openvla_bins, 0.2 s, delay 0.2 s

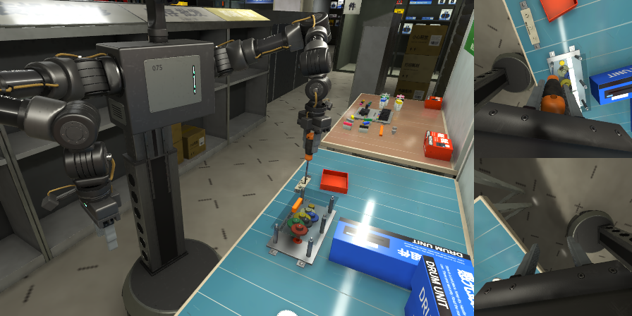R -311 190 680, -1 89 45, -70 -33 63, 55. L 257 -38 1000, -1 89 45, 52 39 -76, 33. Base. Camera 661, 2 -89 -45

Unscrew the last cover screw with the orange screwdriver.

128 128 128 128 128 128 127 127 132 130 129 104 116 3 128 128 128
